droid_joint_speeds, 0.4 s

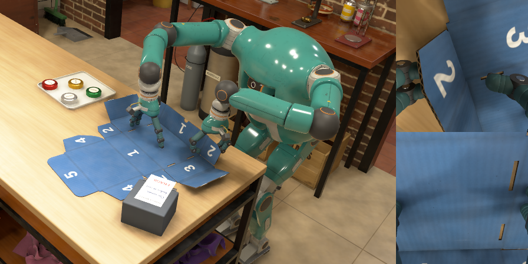R joints 122 39 -83 63 -79 90 -41, 610 -67 816, -8 -1 -100, 3 -100 1, 126, tips 0 -76 145, 12 76 146, -12 74 146. L joints 112 65 -72 108 -88 84 50, 519 133 828, 8 -7 -99, 95 -31 10, 46, tips 0 32 129, 12 -31 130, -12 -31 131. Torso joints 333. Base. Camera 1459 979 1716, -61 -58 -54, -75 64 15

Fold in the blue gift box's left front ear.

[0.02, 0.01, 0.01, 0.01, 0.00, 0.01, 0.01, 0.06, 0.000, 0.003, -0.001, 0.000, -0.003, 0.000, 0.000, 0.000, 0.000, 0.07, -0.08, 0.02, -0.25, 0.05, 0.07, -0.85, 0.64, 0.000, 0.000, 0.000, 0.000, 0.000, 0.000, 0.000, 0.000, 0.000, -0.008, 0.000, 0.000, 0.000]
